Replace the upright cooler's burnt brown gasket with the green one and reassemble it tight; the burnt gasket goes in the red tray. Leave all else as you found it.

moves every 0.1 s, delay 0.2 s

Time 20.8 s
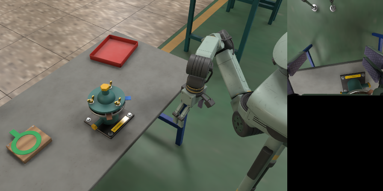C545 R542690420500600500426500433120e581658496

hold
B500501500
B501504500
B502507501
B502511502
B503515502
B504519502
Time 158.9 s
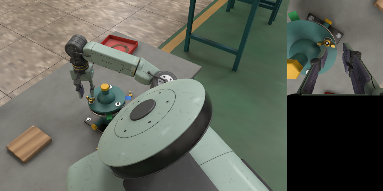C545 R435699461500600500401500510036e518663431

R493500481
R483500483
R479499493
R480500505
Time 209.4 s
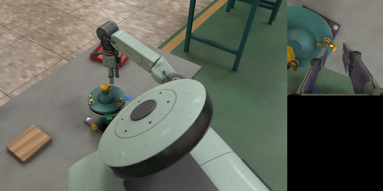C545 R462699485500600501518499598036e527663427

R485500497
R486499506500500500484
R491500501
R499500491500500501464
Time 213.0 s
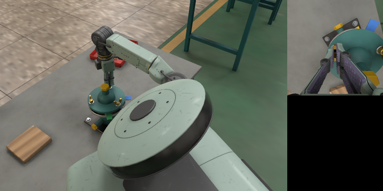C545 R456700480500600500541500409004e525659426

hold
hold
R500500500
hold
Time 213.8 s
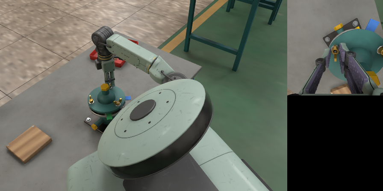C545 R457700481500600500540500408020e526658425

R501459501
R503451504500500500540
R511456515499500500540
R519467525500500500540
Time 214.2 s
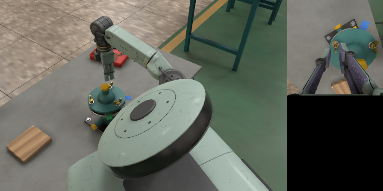C545 R457684481500600500540501408021e521652424

R520482527500500499540
R516493522500500499540
R509499512500500500540
R503501504501501500537
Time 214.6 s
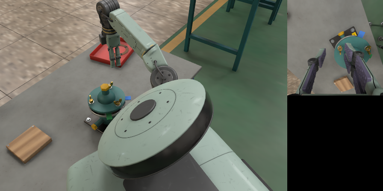C545 R465674491500600499540500408053e513650425

hold
hold
hold
hold
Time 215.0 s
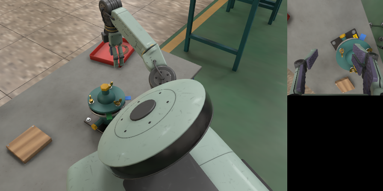C545 R466674492500600500539500408088e514650425

hold
hold
hold
hold
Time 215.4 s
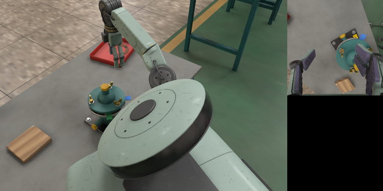C545 R466674492500600500539500408090e514650425

hold
hold
hold
hold
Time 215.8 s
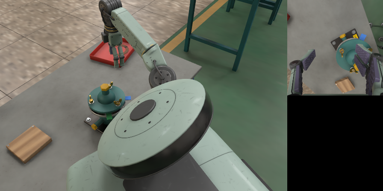C545 R466674492500600500539500408090e514650425

done
